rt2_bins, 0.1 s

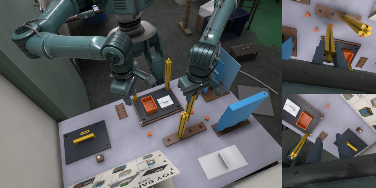R 516 -165 304, 0 0 -100, 78 -62 0, 32. L 560 56 226, 0 0 -100, 0 -100 0, 20. Base. Camera 843 -202 768, -57 13 -81, 35 93 -10

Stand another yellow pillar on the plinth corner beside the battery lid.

0 128 128 128 128 128 128 182 112 129 129 128 128 128 255 128 128 128
